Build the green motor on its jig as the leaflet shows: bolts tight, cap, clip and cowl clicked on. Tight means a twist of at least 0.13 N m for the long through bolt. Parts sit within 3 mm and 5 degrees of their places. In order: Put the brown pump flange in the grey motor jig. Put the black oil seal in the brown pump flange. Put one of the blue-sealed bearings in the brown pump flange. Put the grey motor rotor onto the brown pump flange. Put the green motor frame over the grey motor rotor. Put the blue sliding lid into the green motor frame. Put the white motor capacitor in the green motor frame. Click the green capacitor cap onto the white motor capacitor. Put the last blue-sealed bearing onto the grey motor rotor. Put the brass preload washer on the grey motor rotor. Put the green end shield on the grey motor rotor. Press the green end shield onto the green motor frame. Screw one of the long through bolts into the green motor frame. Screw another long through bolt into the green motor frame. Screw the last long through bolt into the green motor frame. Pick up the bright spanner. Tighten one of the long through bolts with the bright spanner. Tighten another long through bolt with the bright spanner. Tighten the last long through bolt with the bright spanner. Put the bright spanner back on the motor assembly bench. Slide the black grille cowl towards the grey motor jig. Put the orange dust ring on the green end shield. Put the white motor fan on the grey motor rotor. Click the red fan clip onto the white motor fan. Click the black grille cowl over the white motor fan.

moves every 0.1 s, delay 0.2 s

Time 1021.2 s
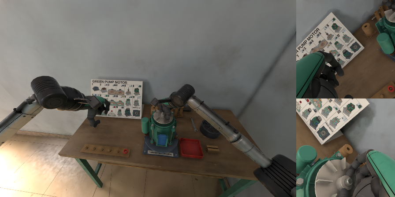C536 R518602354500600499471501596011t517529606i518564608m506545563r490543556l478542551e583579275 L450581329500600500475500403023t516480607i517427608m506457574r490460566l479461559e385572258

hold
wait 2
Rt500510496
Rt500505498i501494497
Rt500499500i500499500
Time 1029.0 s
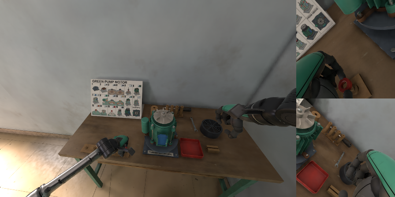C536 R567581317500600500497500600016t517525607i517569608m506544574r490540566l479539559e622561233 L463652334500600499481499402011t518472607i518436608m507455563r490457556l478458551e401594248

L499452499e489488509
L499447499
L500444499
L500443499
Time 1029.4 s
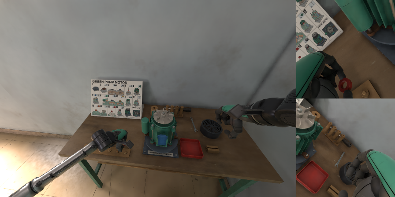C536 R567582317500600500497500600016t517525607i517569608m506544574r490540566l479539559e622561233 L463633334500600500481500402011t518472607i518436608m507455563r490457556l478458551e397589251

L501444500
L503444501
L508446503500502500500
L520453507500503500500
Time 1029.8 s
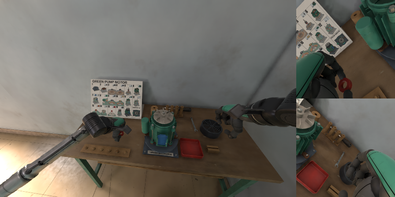C536 R567582317500600500497500600016t517525607i517569608m506544574r490540566l479539559e622561233 L463613334500600500481500402011t518472607i518436608m507455563r490457556l478458551e395586256

L533462512499505499500
R500500500 L545474516499506499500
L550484518500507498500
L552491518500507498500
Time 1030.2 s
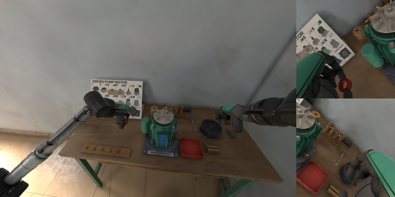C536 R567582317500600500497500600016t517525607i517569608m506544574r490540566l479539559e622561233 L472596338501600500477500403011t518472607i518436608m507455563r490457556l478458551e402585269

L552492518501507498500
L552493518501506498500
L552493518501506498500
L549494518501506498500
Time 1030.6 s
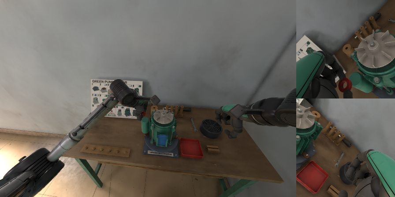C536 R567582317500600500497500600016t517525607i517569608m506544574r490540566l479539559e622561233 L496591347503600499467500406011t518472607i518436608m507455563r490457556l478458551e423585285

L544495516501506498500
L534503512501505498500
L524511508
L512516505500501499500
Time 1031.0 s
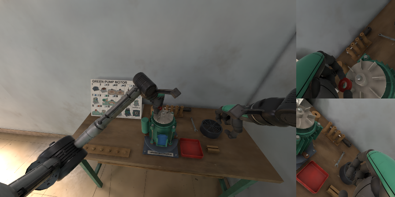C536 R567582317500600500497500600016t517525607i517569608m506544574r490540566l479539559e622561233 L513590353504600499459501409011t518472607i518436608m507455563r490457556l478458551e437581292

L504516502
L499511501
L499504500501500499500
hold
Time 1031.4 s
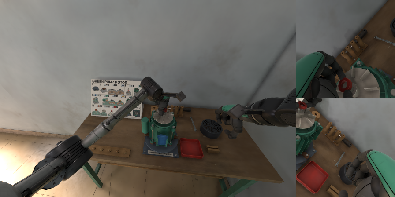C536 R567582317500600500497500600016t517525607i517569608m506544574r490540566l479539559e622561233 L517596354505600499458501409011t518472607i518436608m507455563r490457556l478458551e439582291

hold
hold
L499501500
L499502500
L499502500
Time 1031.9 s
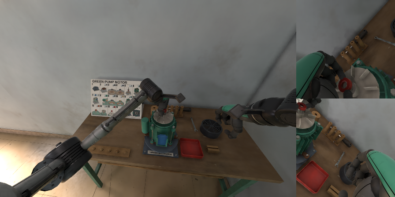C536 R567582317500600500497500600016t517525607i517569608m506544574r490540566l479539559e622561233 L517596354506600500458502409011t518472607i518436608m507455563r490457556l478458551e438583291

L500502500
L500503500
L500503500
L500503500
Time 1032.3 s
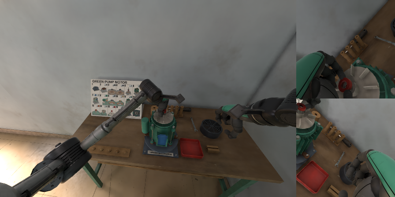C536 R567582317500600500497500600016t517525607i517569608m506544574r490540566l479539559e622561233 L516597354506600500458502409011t518472607i518436608m507455563r490457556l478458551e438583290

L500503500
L500503500
L500502500
L500502500
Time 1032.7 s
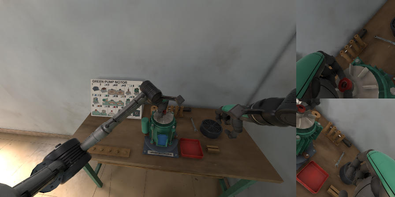C536 R567582317500600500497500600016t517525607i517569608m506544574r490540566l479539559e622561233 L516598354506600500458502409011t518472607i518436608m507455563r490457556l478458551e438584290

L500503500
L499503500t498496498
L499503500
L500500500
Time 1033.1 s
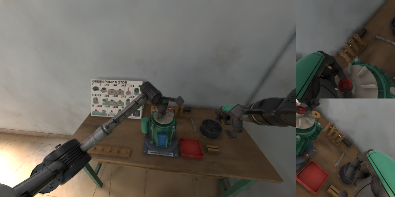C536 R567582317500600500497500600016t517525607i517569608m506544574r490540566l479539559e622561233 L516599354506600500458502409011t517472607i518436608m507455563r490457556l478458551e438584290

L500499500
hold
hold
hold
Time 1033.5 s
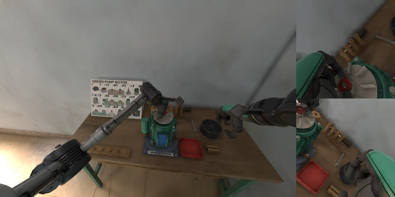C536 R567582317500600500497500600016t517525607i517569608m506544574r490540566l479539559e622561233 L516599354506600500458502409010t516471607i518436608m507455563r490457556l478458551e438584290

hold
hold
L500501500
L500502500
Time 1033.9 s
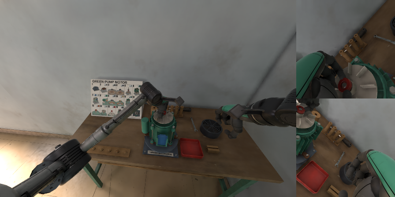C536 R567582317500600500497500600016t517525607i517569608m506544574r490540566l479539559e622561233 L516599354506600500458502409011t516471607i518436608m507455563r490457556l478458551e438584290

L500503500
L499504500
L500505500t501497499i502508496
L500505500
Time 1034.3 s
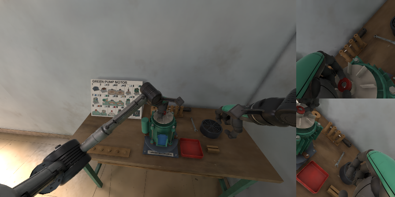C536 R567582317500600500497500600016t517525607i517569608m506544574r490540566l479539559e622561233 L517600354506600500458502409010t516471606i518436608m507455563r490457556l478458551e438584290

hold
L500500501
hold
hold
hold
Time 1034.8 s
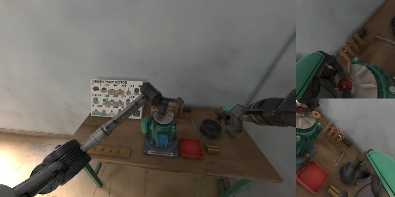C536 R567582317500600500497500600016t517525607i517569608m506544574r490540566l479539559e622561233 L516600355506600500458502409010t517471606i518436608m507455563r490457556l478458551e438584290

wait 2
L500501500t500498500i500505498
Lt500499500i500501500
Lt500501500i500499500
Lt500502500
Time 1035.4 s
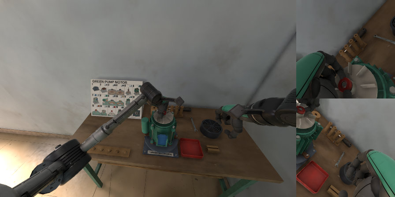C536 R567582317500600500497500600016t517525607i517569608m506544574r490540566l479539559e622561233 L517600354506600500458502409010t517471606i518436608m507455563r490457556l478458551e438584290

Lt500503500i500499499
Lt500503501i500498500
Lt499503500i500497500
Lm500500501r500501501l500500501
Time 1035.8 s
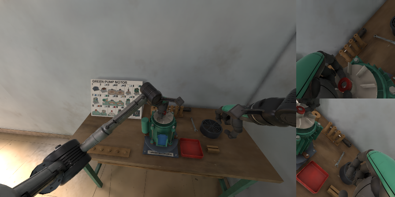C536 R567582317500600500497500600016t517525607i517569608m506544574r490540566l479539559e622561233 L516600354506600500458502409014t517474606i518434608m507455563r490457556l478458551e438584289

Lt500500499i499499500m500501505r500502504l500502504
Lt501499500m500500506l500501503
Lm500500506r500502506l501502505
Lm500500506r500500504l501500503
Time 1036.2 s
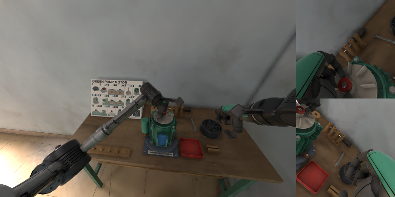C536 R567582317500600500497500600016t517525607i517569608m506544574r490540566l479539559e622561233 L516600354506600500458502409017t516476606i518431608m507456565r490458557l478459552e438584289

Lr500500504l500499503
Lm500500503r500500502l500500502
L500495500500500502500r500501503
L500490499500500503500r500500502
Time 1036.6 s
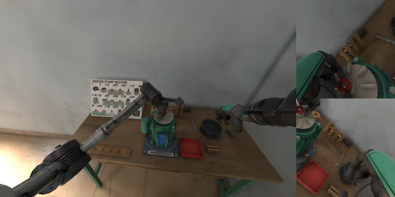C536 R567582317500600500497500600016t517525607i517569608m506544574r490540566l479539559e622561233 L516600354506600500458502409016t517475606i517431608m507456573r490459564l478460557e438584289

L500487499500500504500r500500501l501500501
L500489499500500504500
L500492500l501500501
Ll500501501
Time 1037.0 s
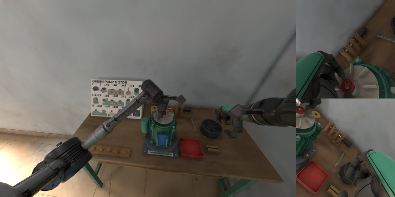C536 R567582317500600500497500600016t517525607i517569608m506544574r490540566l479539559e622561233 L516596354501600500458500409016t517475606i517431608m507456574r490460566l479460559e440582292

hold
hold
Lt500496500i500504500
Lt500491500i501510500
Lt500496500i500502499
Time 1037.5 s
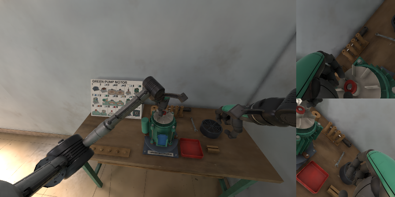C536 R567582317500600500497500600016t517525607i517569608m506544574r490540566l479539559e622561233 L516595354500600500458500409015t517474606i517432608m507456574r490460566l478461560e440581292

Lt500503500i500501499
Lt500499500i500504500
Lt500494500i500505500
Lt500497500i500505500
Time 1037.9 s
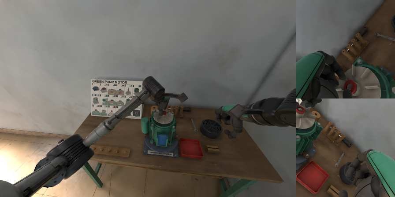C536 R567582317500600500497500600016t517525607i517569608m506544574r490540566l479539559e622561233 L516595354500600500458500409009t517471607i518438608m507456574r490460566l478461560e440581292

Lt500497500i500502500
hold
Lt500497500
Lt501501499i501502499l500500499
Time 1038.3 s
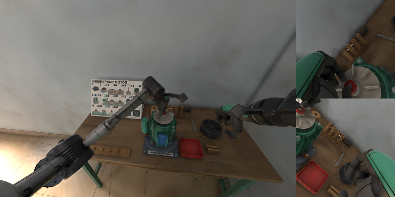C536 R567582317500600500497500600016t517525607i517569608m506544574r490540566l479539559e622561233 L516595354500600500458500409002t517466607i518442608m507456574r490460566l478461560e440581292

Lt500502500i500501500
Lt500501500i500501500
Lt500497499i500502499m500500499r500500499
Lt500499500i500499500m499500500l501500500
Lt500499500r500500501
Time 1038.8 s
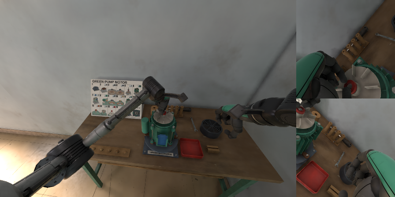C536 R567582317500600500497500600016t517525607i517569608m506544574r490540566l479539559e622561233 L516595354500600500458500409001t517466606i518443608m507456574r490460566l478461559e440581292

Lt500499501m500500501r500500501
Lt500499500
L500501500
L500503500
L500506500
L500506500
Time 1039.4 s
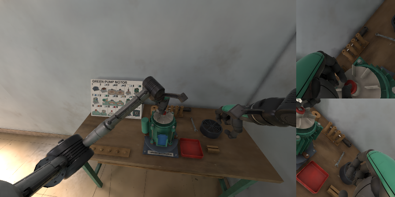C536 R567582317500600500497500600016t517525607i517569608m506544574r490540566l479539559e622561233 L516595354500600500458500409000t518464606i519442608m506456574r490460566l479461559e440581292

L499506500
L499506500
L500507500
L500508500i500501500
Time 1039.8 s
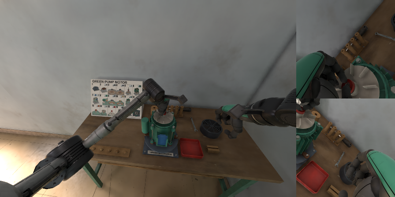C536 R567582317500600500497500600016t517525607i517569608m506544574r490540566l479539559e622561233 L516597354500600500458500409000t518464606i519442608m506456574r490460566l479461559e440582291

L500500500500500500500t500498499i500503499m500500498r500500499l500500499
Lt500497499m500500497r500500497l500500498
Lm500500497l500500497
Lt500498499i500502499m500500497r500500497
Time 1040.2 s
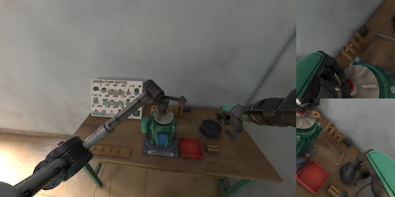C536 R567582317500600500497500600016t517525607i517569608m506544574r490540566l479539559e622561233 L516598355500600500458500409000t517463605i519444607m506456573r490460565l479461559e440582291

Lt500498499i500502499m500500497r500500497l501499497
Lt501497499i501503499m500500497r500500497
L500498500t500505502i499494502m500501504r500500502l500500502
L500492500500500501500t500511503i498488503m500500506
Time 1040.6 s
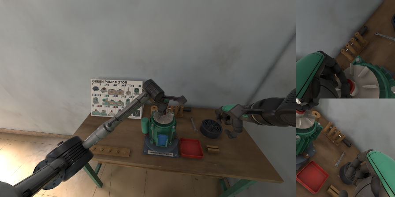C536 R567582317500600500497500600016t517525607i517569608m506544574r490540566l479539559e622561233 L516598354500600500458500409000t518460604i519446605m507456569r490460561l479461555e440582291

L500483500t499516502i497484502r500501503l500501503e499489508
L500477499t499517501i498484500r500500502l500500502e496483513
L499475499t499512501r500500502l500500502e497483512
L499477499t499506500
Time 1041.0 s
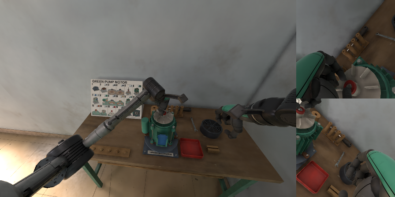C536 R567582317500600500497500600016t517525607i517569608m506544574r490540566l479539559e622561233 L516595354500600500458500409009t517470606i517435608m507456574r490460564l479461558e440581292

L500480500
L500489500
hold
hold
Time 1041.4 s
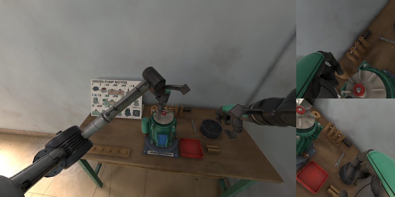C536 R567582317500600500497500600016t517525607i517569608m506544574r490540566l479539559e622561233 L516586354500600500458500409026t516482607i516425607m507456575r490460566l478461559e439575296

hold
Lt500501501i499499502
Lt501504507i498494509
Lt503514515i498483516
Lt500523516i500479514
Lt498524508i501480505
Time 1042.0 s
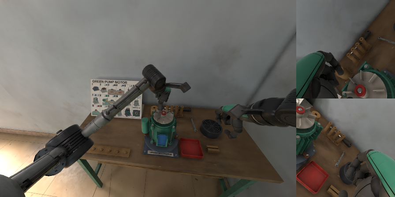C536 R567582317500600500497500600016t517525607i517569608m506544574r490540566l479539559e622561233 L516585354499600500458500409036t518487615i514415618m507456575r490460566l478461559e440575297

Lt498516501i501489500
Lt498507498i500494499
hold
hold
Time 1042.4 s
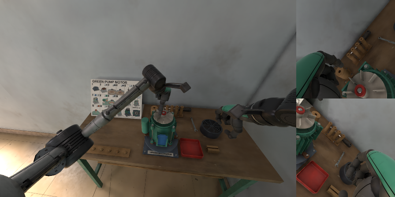C536 R567582317500600500497500600016t517525607i517569608m506544574r490540566l479539559e622561233 L516585354499600500458500409070t516511623i515395624m507456575r490460566l478461559e440575297

Ri499501501
Rt501495507i498507509
Rt501482516i497520516
Rt501471516i499527514
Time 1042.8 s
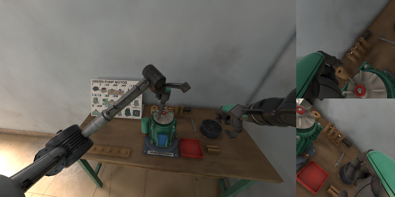C536 R567582317500600500497500600017t517525607i517570609m506544574r490540566l479539559e622561233 L516585354499600500458500409072t515512622i515394624m507456575r490460566l478461559e440575297

Rt500469508i500526505
Rt498482501
Rt497491498i501506498
hold
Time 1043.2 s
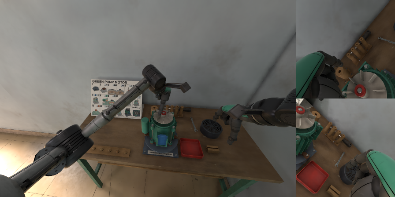C536 R567582317500600500497500600068t518491624i515604624m506544574r490540566l479539559e622561233 L516585354499600500458500409072t515512622i515394624m507456575r490460566l478461559e440575297

hold
Ri500503499e497506501
Re490522504
Re483536507
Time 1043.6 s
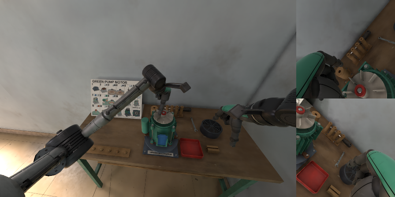C536 R567582317500600500497500600070t515488623i516602625m506544574r490540566l479539559e622562233 L516585354500600500458500409072t515512622i515394624m507456575r490460566l478461559e440575297

Re477542509
Re473541510
Re469539510
Re467536511
